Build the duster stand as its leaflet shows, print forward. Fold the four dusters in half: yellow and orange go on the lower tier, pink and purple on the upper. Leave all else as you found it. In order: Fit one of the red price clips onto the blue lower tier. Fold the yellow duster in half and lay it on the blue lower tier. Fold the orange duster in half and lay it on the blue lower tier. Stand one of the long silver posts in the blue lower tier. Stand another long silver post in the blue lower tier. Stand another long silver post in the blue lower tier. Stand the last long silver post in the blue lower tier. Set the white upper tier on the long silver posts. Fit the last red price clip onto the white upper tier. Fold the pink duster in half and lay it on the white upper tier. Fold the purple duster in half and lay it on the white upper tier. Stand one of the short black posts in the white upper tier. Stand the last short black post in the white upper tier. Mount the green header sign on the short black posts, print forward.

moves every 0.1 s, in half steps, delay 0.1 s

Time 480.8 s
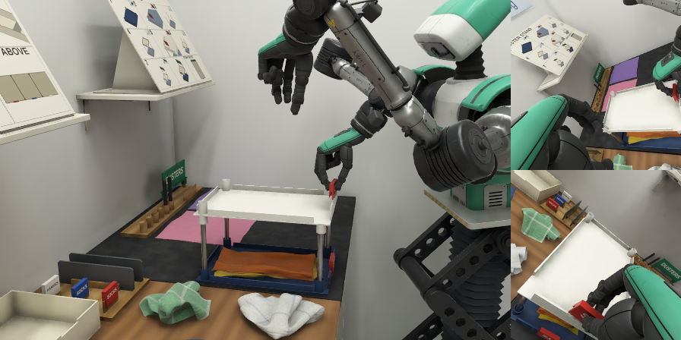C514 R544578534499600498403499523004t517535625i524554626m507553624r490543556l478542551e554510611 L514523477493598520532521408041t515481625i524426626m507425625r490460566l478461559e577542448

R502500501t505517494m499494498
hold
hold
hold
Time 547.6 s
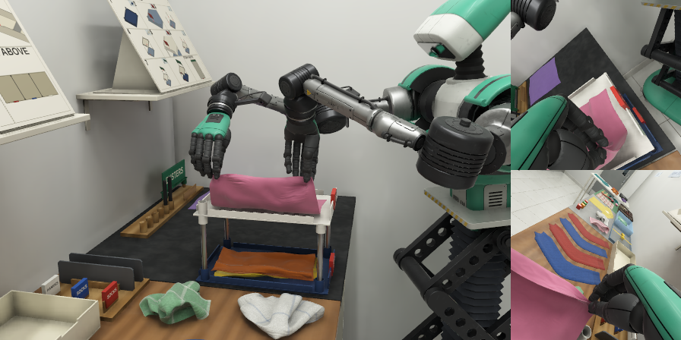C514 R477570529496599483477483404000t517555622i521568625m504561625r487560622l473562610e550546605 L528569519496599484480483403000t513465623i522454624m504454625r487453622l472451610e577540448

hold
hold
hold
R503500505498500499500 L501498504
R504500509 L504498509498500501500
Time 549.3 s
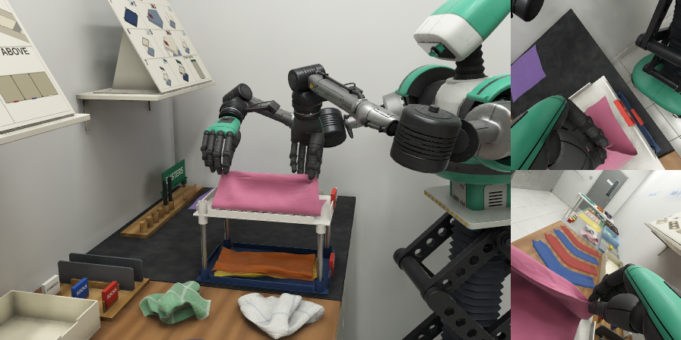C514 R482572545492594467477466409000t517555622i521568625m504561625r487560622l473562610e554561625 L532571532492593464481463409000t513465623i522454624m504454625r487453622l472451610e569536457

R508514525487498503500 L506512522487500503500
R508512523487500503500 L507512520487500503500
R506514522487500503500 L506512518489500503500
R507516520487500503500 L506514518489500503500
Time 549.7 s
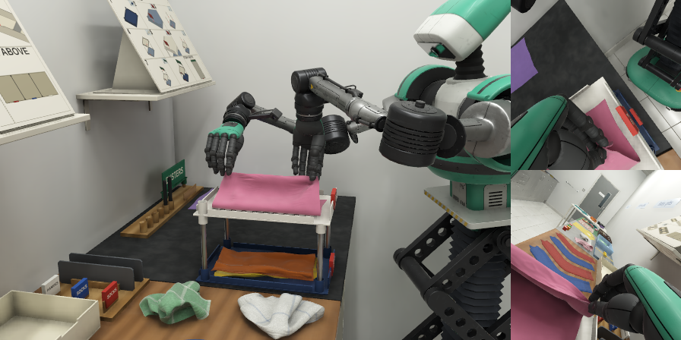C514 R483574549490590458479457412000t517555622i521568625m504561625r487560622l473562610e558567631 L533574537490589456482455413000t513465623i522454624m504454625r487453622l472451610e565535463

R507518519487500503500 L506516516489500503500
R507520519487500503500 L507518519489500503500
R506522518487500503500 L508520517489500503500
R506524518487498503500 L506522516487500503500
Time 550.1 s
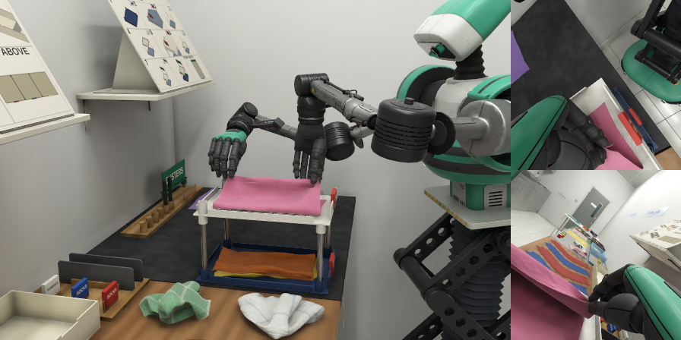C514 R484578553488586450479448417000t517555622i521568625m504561625r487560622l473562610e562573635 L534577540488585449483448416000t513465623i522454624m504454625r487453622l472451610e562535468

R506524516487498501500 L506522516489500501500
R505524514489500501500 L505522514491500502500
R504522509491500502500 L504520509493500502500
R504518507493500502500 L504518507493500502500e494496513
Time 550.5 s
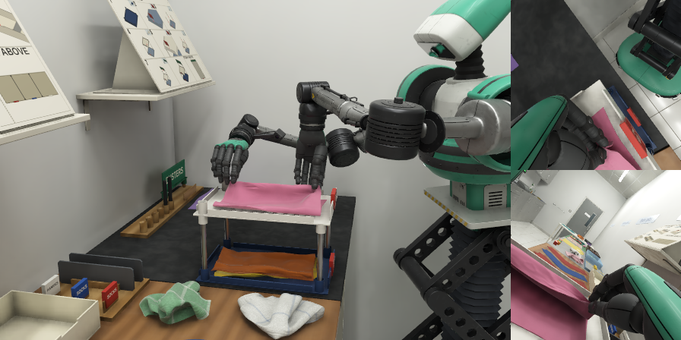C514 R485583556487581443481441421000t517555622i521568625m504561625r487560622l473562610e566578636 L535581543487581443484441421000t513465623i522454624m504454625r487453622l472451610e560535473

R503514505496500501500 L503514505
R503512505496500501500 L503508505498502501500
L501504502
L502500501498500499500
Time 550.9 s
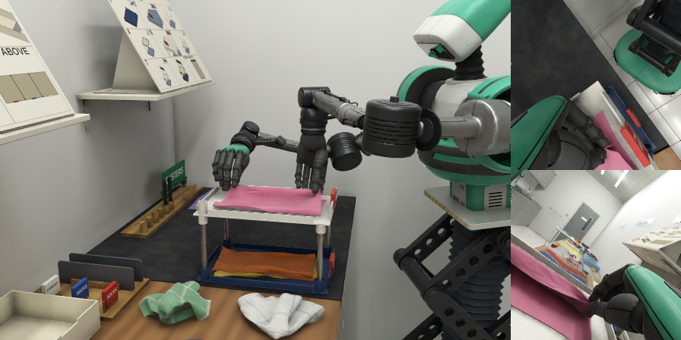C514 R486586557486579440481438424000t517555622i521568625m504561625r487560622l473562610e568581637 L535584544486579440484439423000t513465623i522454624m504454625r487453622l472451610e559535475

hold
L500498500
hold
R499494496504500499500 L499496498504500499500
R499488489509500498500 L500492494509500498500
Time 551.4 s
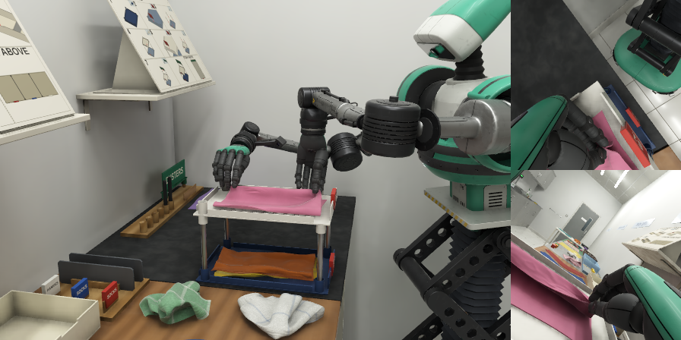C514 R486586557486579440481438424000t517555622i521568625m504561625r487560622l473562610e568581637 L535584544486579440484438423000t513465623i522454624m504454625r487453622l472451610e559535475

R499486489511500499500e487478503 L500490494511500499500
R500494494
hold
hold
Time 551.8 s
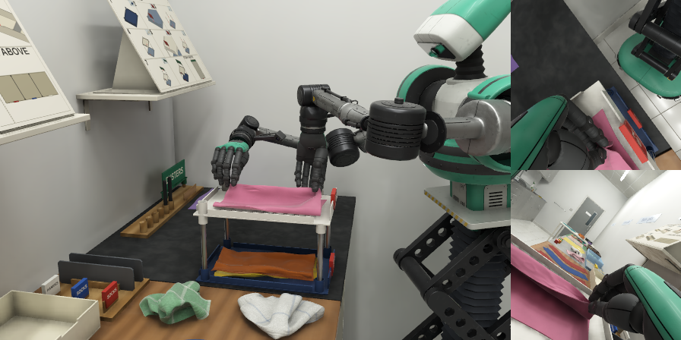C514 R485584556487582444481443420000t517555622i521568625m504561625r487560622l473562610e566578637 L535583543487582444484443420000t513465623i522454624m504454625r487453622l472451610e560535472

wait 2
Rt500509496 Li498507497m501504498
Rt499499500i500494499m500499499r500502500l500502500 Lt503494498i499499500m500496500r499494500l499495500
Rt498481502i500498499m500504499r500507500l500507500 Lt502504501i500486502m500485501r499482502l499485501
Rt499476502i500501500m500508500r500509500l500508500 Lt502510501i500480502m500480500r500482500l500482500
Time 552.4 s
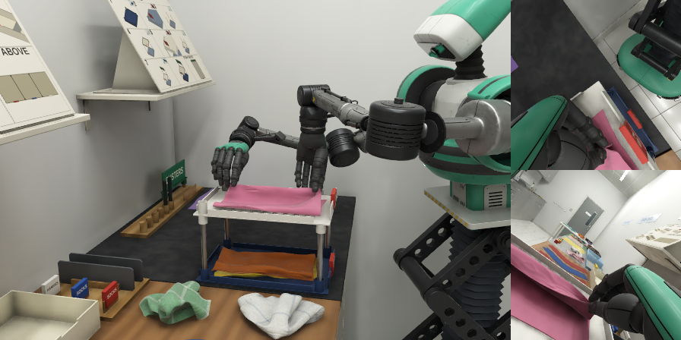C514 R485584556487582444481443420000t517555622i521568625m504561625r487560622l473562610e566578637 L535583543487582444484443420000t513465623i520454624m504453625r487452622l472450610e560535472

Rt498471501l500507500 Lt502512502i500479500m501486500r501488499l501483500
Rt499482501 Lt501508501i500488500m500490500r501492498l501491499
Rt499491500 Lt500503500m500495500l501495499
Rt500498500 Lr500497500
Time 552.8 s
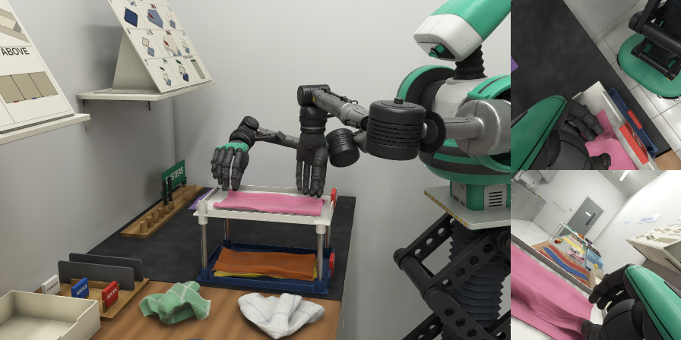C514 R485584556487582444481443420027t515526624i521569625m504569625r487569622l473571610e566578637 L535583543487582444484443420027t515475625i521432625m504434625r487434622l472430610e560535472

hold
hold
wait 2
R502496507i500501500m500501500r500501500l500501500 L503498505r500499500
R505492514502500499500t500498500i500502500m500502500r500502500l500502500 L503496511501500498500t500502500i500499500m500498500r500498500l500499500
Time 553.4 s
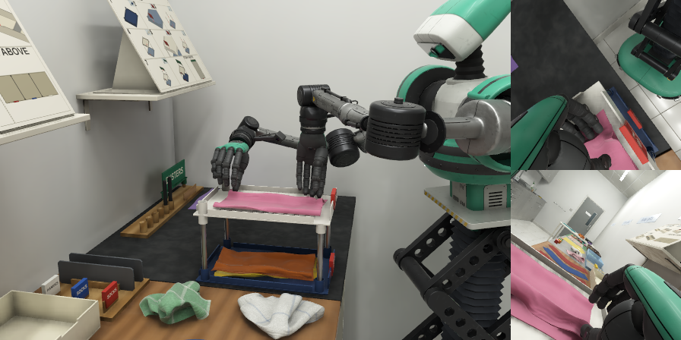C514 R485584556487582444481443420029t515524624i521569625m504569625r487569622l473571610e566578637 L535583543487582444484443420030t515475624i521431626m504431625r488431621l473428609e560535472

R506488522 L505492520502500499500
R507486529504500499500t500497500i500502500m500502500r500502500l500503500 L505488526504500499500t500503500i500498500m500497500r500498500l500497500
R507482535507500498500i500502500m500502500r500502500 L507484529506500500500i500498500r500498500
R509476536509500498500t500498500i500502500m500502500r500502500l500502500 L507482529507500498500i500497500m500498500r500498500l500497500
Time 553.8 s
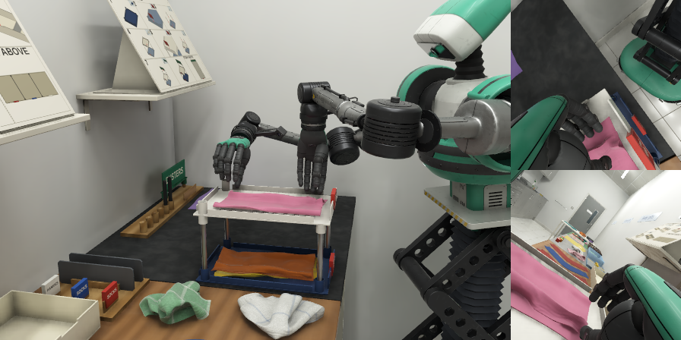C514 R487582561488583446480445419034t515522624i521571625m504571625r487572622l473574610e567577640 L536581548488583446483445418034t515478624i521429626m504428625r487428622l472426609e559535475

R509472536515500498500 L506476524511500497500
R509468536520500495500i500502500m500502500r500502500l500501500 L505472520515500498500t500502501m500499500r500498500
R508464533522500494500t500499500i500501500m500501500 L502468515518500496500r500499500
R509464529522500494500t500499500i500501500m500501500l500502500 L499464512518500496500t500502500i500499500m500499500r500499500l500499500
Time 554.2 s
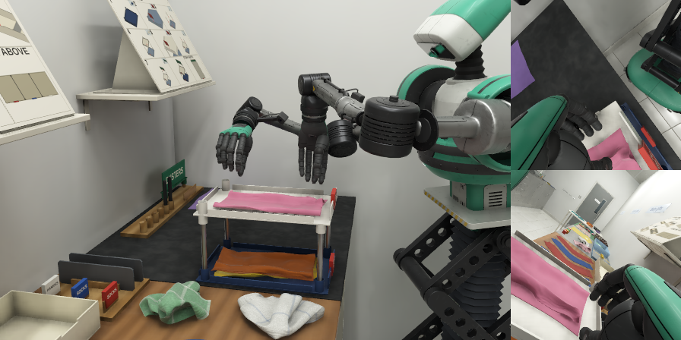C514 R488576569490589456479455413038t515521624i521573625m504573625r487574622l472575610e566573645 L537576553489588453482452414038t515480625i521427626m504427625r487426622l472424609e559535477

R507464529524502496500 L497462510518500494500
R506464524524500496500t500499500i500501500m500501500 L495462509518500494500m500499500r500499500l500499500
R504466518520500495500 L496462507518500496500
R503468511518500494500t500499500i500501500r501501499 L495464505515500498500i500499500m500499500r500499500l500499500
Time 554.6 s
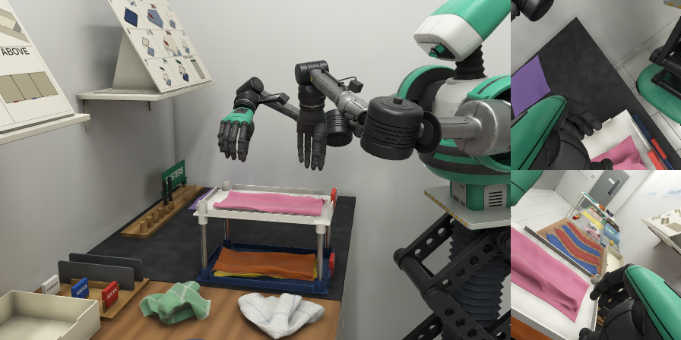C514 R490569575493595471478470407039t515520624i521574625m504574625r487575622l472577610e564565647 L537569555492593465481464409040t515481624i521426626m504426625r487425622l472423609e559535475

R502474507516500496500 L496470501511500497500e505490491
R501478504513500497500r500501500 L496474501509500496500
R501484502509500498500 L496480501507498498500
R500488500506500500500 L498486501504498499500
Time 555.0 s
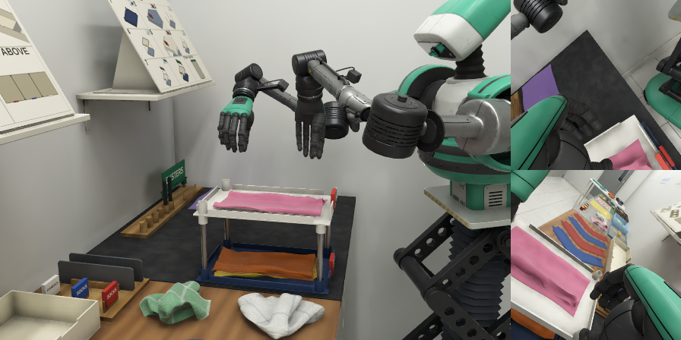C514 R490565577496598481477480405041t515519624i521575625m504575625r488576622l472577610e561558645 L536563556494596473480472406041t515481624i521425626m504425625r487425622l472423609e560534473

L500492500502500501500
hold
hold
hold
R509498496r500499500 L499500496502500499500i500501500
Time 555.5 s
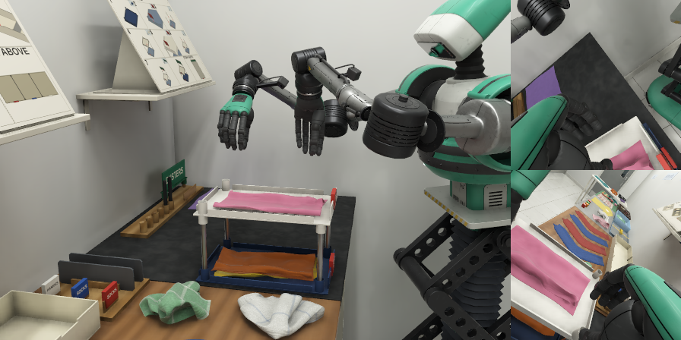C514 R490564577496598483477482404041t515519624i521575625m504575625r487576622l472577610e560557645 L536561556494596474480474406041t515481624i521425626m504425625r487425622l472423609e560533473

R520500493t500501500i500498500m500498500r500498500l500499500 L499500489506500500500i500502500r500502500l500502500
R532500490498500499500t501505500 L498500483509498498500t501495499i500504499m500502499
R541500486496500501500t500502500m500498500r500498500l500500499 L497500479511498499500t500498500m500503500r500502500l500502500
R550502482496500501500t500503500i500499500r500497500l500497500e523514529 L495500474513498497500t501497500i500503500m500501500r500502500l500502500
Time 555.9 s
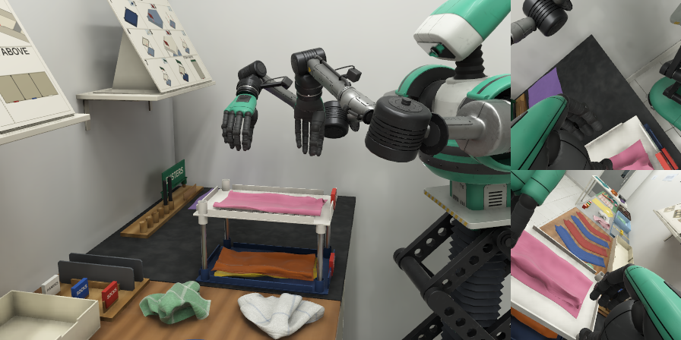C514 R494564575496598482477482404038t515521624i521573625m504573625r487574622l472576610e561558646 L535562555495597478481477405039t515480624i521427626m504425625r487426622l472424609e561535470

R558506478496500501500t501507498i500495499m500497499r500495500l500495500 L494502467518498496500t501494500i500504500m500501500r500504500l500504500
R565508472494502500500t500503500i500495500m500496500 L493506463520498495500t500497500i500502500m500504500
R569508467491502502500t500503500i500498500m500499500r500495500l500495500 L494508459522498495500t500497500m500502500r500505500l500505500
R568510464491500502500t499498501m500499500r500498500l500498500 L494510459522498495500t499500500i500501500r500502500l500502500
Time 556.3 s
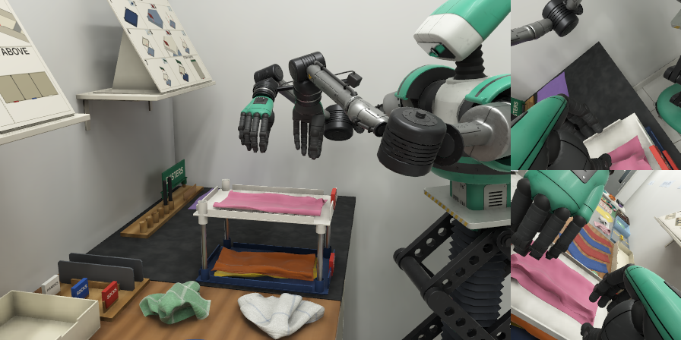C514 R505564571494598479477478405028t516526623i521569625m504570625r487570622l472572609e566562652 L534562549497599490482489402030t516475624i521431625m504428625r487430622l472428609e566540462

R564512463494500500500t500503500i500496500m500495500r500495500l500495500 L494512461524496496500t500497500i500504500m500505500r500505500l500505500
R559516464494500500500m500495500l500495500 L495516464522496495500m500505500
R555518463491500502500t500504500i500496500m500495500r500494500l500494500 L495518464522498495500t500497500i500504500m500505500r500505500l501505500
R551518464491500502500t500503500i500496500m500495500 L495520465524498496500t500497500i500504500m500505500
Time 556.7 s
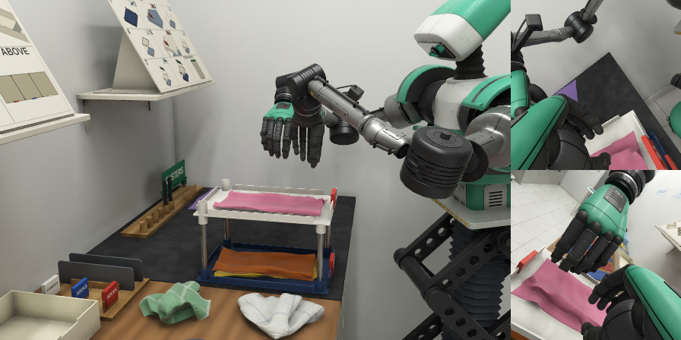C514 R518567563493596474476473407023t515528624i521566625m504566625r487565622l472567609e571566656 L533565541500600506484506402024t515473624i521434625m504433625r487435622l472433609e573546452

R547518465493500502500t500503500i500496500m500495500r500495500l500495500 L494522467524498496500t500497500i500504500m500505500r500504500l500504500
R543520464494500500500t500503500i500496500m500495500 L496524468522498495500t500497500i500504500m500505500r500503500l500503500
R537522462494500500500t500504500i500495500m500496500 L496524470522496494500t500497500i500504500m500505500r500504500l500504500
R532528459t500504500 L495528472520496495500t500496500i500504500e535516476
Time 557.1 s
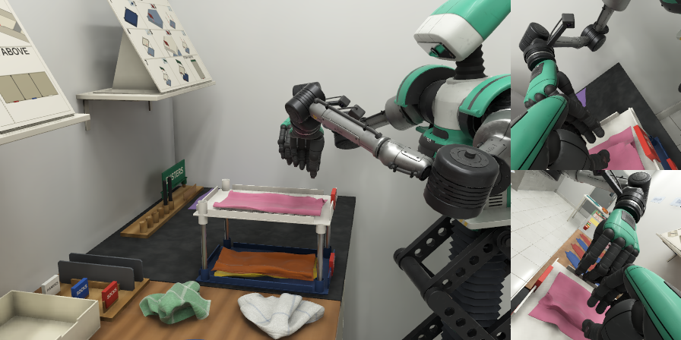C514 R528571556492595469476468408015t515531624i521561625m504560625r487559622l472561609e575570657 L532569535502597522485522404015t515469624i521439625m504439625r487439622l472437609e581552446

R528536458498500501500t500502500i500499500m500499500 L497532472516498496500
R523542461t500504499i500498499m500498499 L498540477509500498500t499500500i500501500
R518542465t500501500i500499500m500499500 L498546483t500495499i500503499m500502499
R512536470t500504499i500498500 L499544489t500499500i500500501m500499500
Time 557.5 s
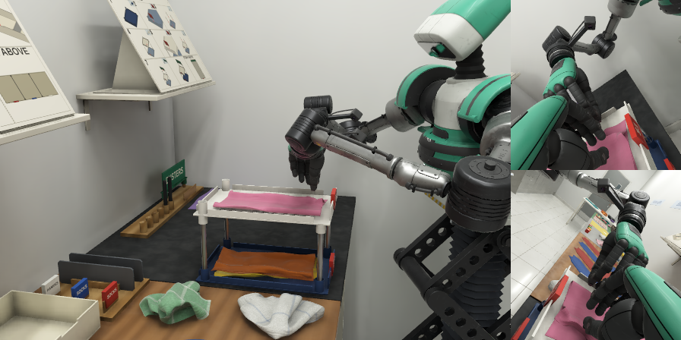C514 R534578547491594467476466409008t515535624i521558625m504557625r487558622l472560609e575575655 L532576530504594534487534407008t515466624i521443625m504443625r487442622l473440609e588556442

R509532473t500509498i500495499m501500500 L500540494t500497499i500501499m500499500
R506524479t499500500i500501500m500504501 L501532496t501492498i500504499m500499500
R502516484500500500500i500502501m500506502 L502526499t500500501i500499500m500497501
R498506491t500495502m499508502 Lm500496502
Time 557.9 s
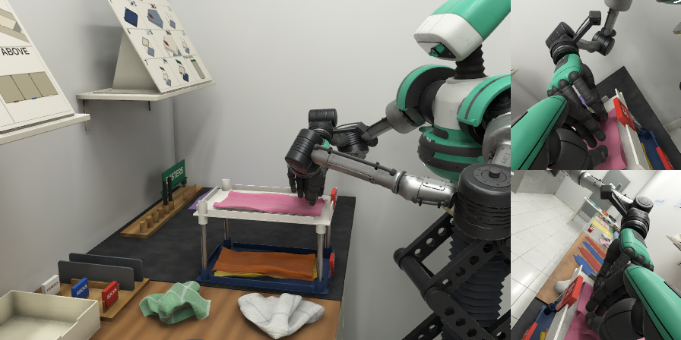C514 R537585542491594467476466409000t515541623i521555624m505552624r487558622l472560609e576578652 L531584527504594535488535407002t515462623i521445624m504446624r487442622l473440609e590558441

Lm500495502
Rm499507502 Lm500495502
Rm499507502 Lm500494501
R496498499m499507502 L505502505
R496500499m499507502 L505504505
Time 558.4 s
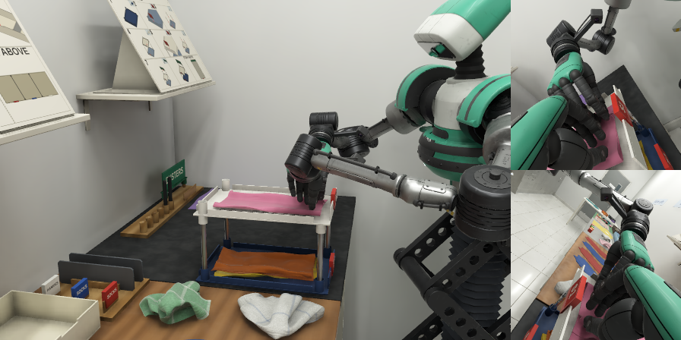C514 R537586541491594466476465409006t515536625i521558626m504556625r487558622l472560609e576579651 L531585527504594535488535407005t515464625i521443625m504445625r487442622l473440609e590559441

R496504499m499507502 L507508506m500494502
R496508499m499507502r501501500 L506510508m500494502
R497510497 L506512508m501493502
R495510497m499507501 L506514510
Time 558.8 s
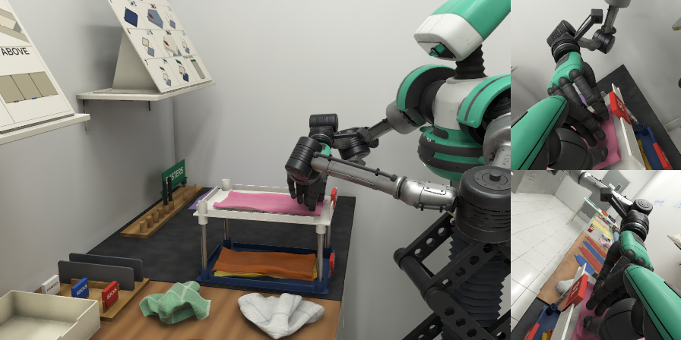C514 R537588541491594466476465409006t515536625i521558626m504557626r488557622l472560609e577579652 L531587527505594535488535407006t515464625i521443625m504443625r487442622l473440609e591559441

R495512497 L508514510
R494510498r500502500 L508514510
R495510497 L508514510
R493510496t499496501m499508502 Lt499505501
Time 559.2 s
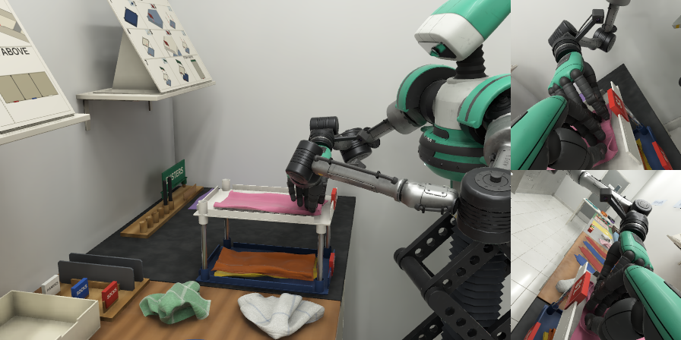C514 R537589541490593466476464410003t515540624i521558626m504557625r488557621l472560609e578580652 L531588527504594535489535407002t515460623i521443625m504443625r487442622l473440609e591560441

Lt499506501m500493501
Rt500493502r500503501 Lt499508502
Rt500492502 Lt500509502m500492502
Rt500491502 Lt500510502
R494506498t500490502 Lt500510503m500491502
R494506500t500489502r500503501 Lt500511503
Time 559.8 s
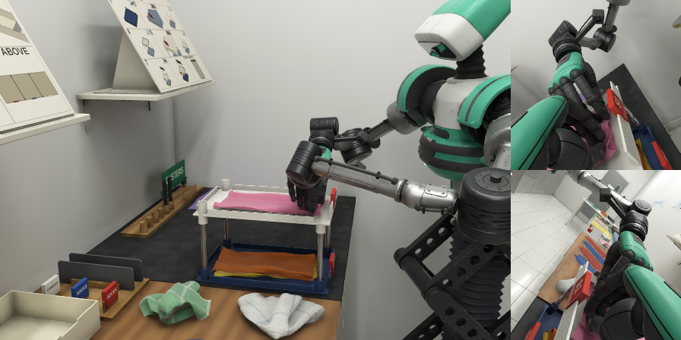C514 R537589541490593465476464410002t515541623i521558626m504558625r488557621l472560609e578580652 L531589527504594535489535407001t515460623i521443625m504444625r487442622l473440609e591560441

R495506503 Lt500512504m500491502
R497506505t500488503 Lt500513504
R497506510r500502500 Lt500514504
R499506512t500488503m499505501 Lt500515503
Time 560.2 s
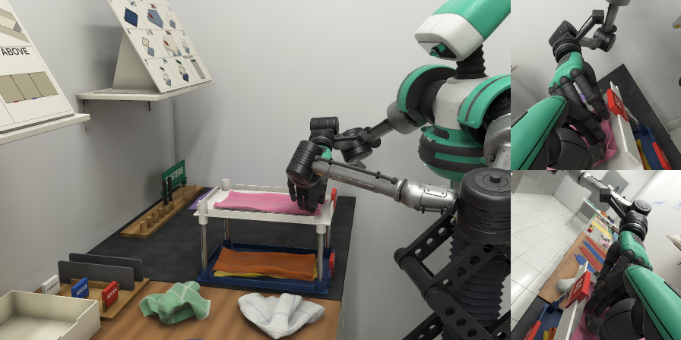C514 R537589542490593465476464410005t515538623i521558626m504559626r487559622l472560609e578580653 L531588527504594535489535407003t515460624i521443625m504441626r487442622l473440609e591560441

R499508512 Lt501516503m500495501
R498508514m499502501 Lm500498500
R500508516t500488503m499501500r500499500 Lt501516503
R500508516m500499500r500498500 Lt500517503m501502500
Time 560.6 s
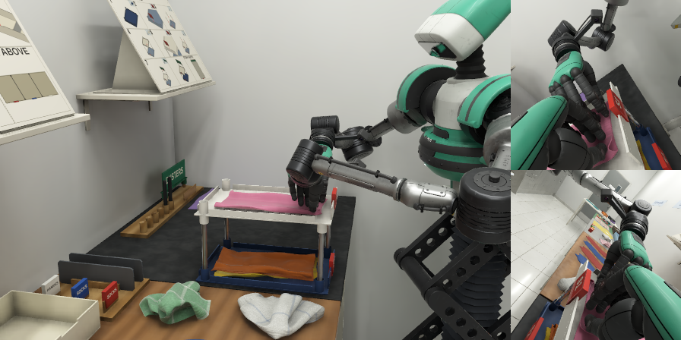C514 R538589544490593466477464409007t515538624i521558626m503563627r488560622l472560609e580579655 L532588528504594534488535407006t515461624i521443625m504436627r487442622l473440609e590560442

R500506515t500487503m500497499 Lm501503500
R500506515t500486503m501496499 Lt500518503m500505499
R499506512t500485503m501496499 Lm500504499
R499506510 Lt500519503m500503499
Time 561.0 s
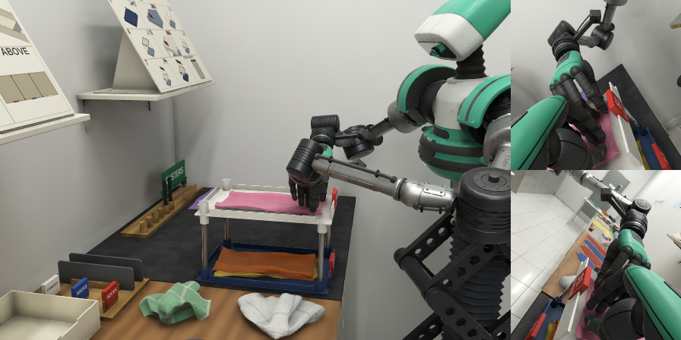C514 R539589547491594466476465409005t516539624i521558626m504560626r488558622l472560609e581578657 L532588528504594534487534407005t515461623i521443625m504440626r487442622l473440609e590560442

Rt499484503
Lt500519504
Rt499483503 Lt500520504
hold
Rt499482503 Lt500521504
R497500503 L498506499
R497492503t499482503 L498498499
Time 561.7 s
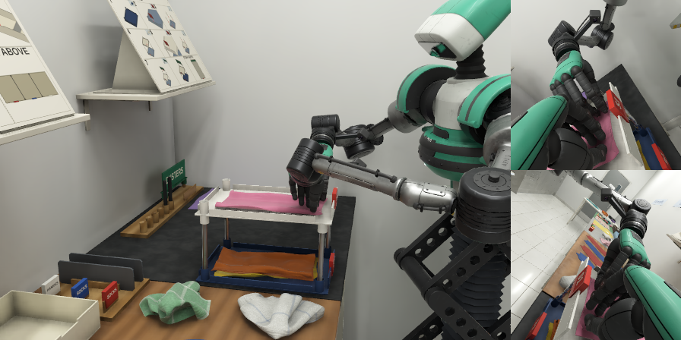C514 R539589547491594466476465409004t516538624i521558626m504558625r488558622l472560609e581578657 L532588528504594534487534407004t515462624i521443625m504442625r487442622l473440609e590560442

R498482501 L498488499t500520502
R496476501 L498480499
R491472502t500504500 L496476501500494500500t501510500e500486494
R484472504t500512498e484484500 L489474503500488500500t500494499e500484494
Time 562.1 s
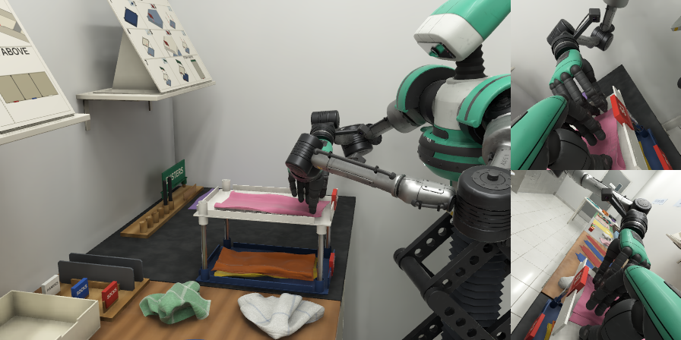C514 R538586547491594467476466409021t514522627i521558626m504558625r488558622l472560609e580577657 L531586528504594533487534407022t515479627i521443625m504442625r487442622l473440609e590559442

R468476512t500513498 L470476504500482500500t500485498
R450478518t500509498 L450476509500478500500t500484498
R432482521 L436482514500478500500
R425486524 L430486514500478500500t500495499
